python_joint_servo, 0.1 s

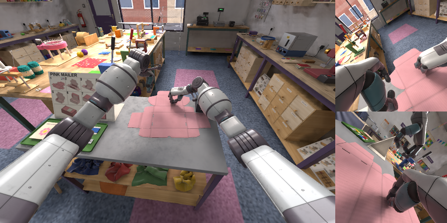R joints 76 14 -33 52 78 -62 -70, 952 -42 25, 25 22 -94, 26 92 28, 0, tips 20 53 152, 29 64 154, 7 61 153. L joints 83 20 -42 74 35 -88 31, 913 116 146, -14 0 -99, -99 1 14, 14, tips 24 -34 133, 26 -83 135, 9 -54 93. Torso joints 483. Base. Head 0 42. Camera 198 0 603, 74 0 -67, 0 -100 0
right.servo_j([1.332, 0.238, -0.582, 0.901, 1.355, -1.077, -1.218])
right.gripper.move(0.000)
right.move_thumb(0.020, 0.053, 0.152)
right.move_index(0.029, 0.064, 0.154)
right.move_middle(0.007, 0.061, 0.153)
left.servo_j([1.443, 0.344, -0.734, 1.299, 0.604, -1.533, 0.536])
left.gripper.move(0.014)
left.move_thumb(0.024, -0.034, 0.133)
left.move_index(0.026, -0.083, 0.135)
left.move_middle(0.009, -0.054, 0.093)
torso.move(0.483)
base.move(0.000, 0.000, 0.000)
head.move(0.000, 0.733)

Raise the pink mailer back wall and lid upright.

right.servo_j([1.275, 0.276, -0.586, 1.027, 1.335, -1.076, -1.147])
right.gripper.move(0.001)
right.move_thumb(0.025, 0.081, 0.139)
right.move_index(0.029, 0.042, 0.144)
right.move_middle(0.007, 0.053, 0.149)
left.servo_j([1.444, 0.343, -0.735, 1.298, 0.604, -1.534, 0.535])
